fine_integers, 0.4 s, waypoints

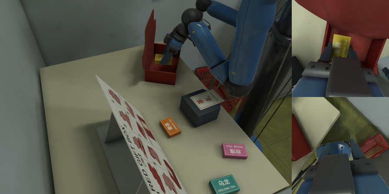R 326 -200 840, 34 0 -94, 0 -100 0, 61. L 358 104 906, 41 9 -91, 20 -98 0, 51. Base. Camera 160 950 1537, 22 -66 -72, -95 -32 0
32594,-20026,84027,-30905,25,-5425,6054,35796,10362,90597,-30070,-2983,-6659,5108,0,0,0

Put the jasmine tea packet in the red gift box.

32600,-19993,84030,-30904,24,-5426,6054,36306,9407,90301,-30393,-1989,-6673,4874,2,-6,-2
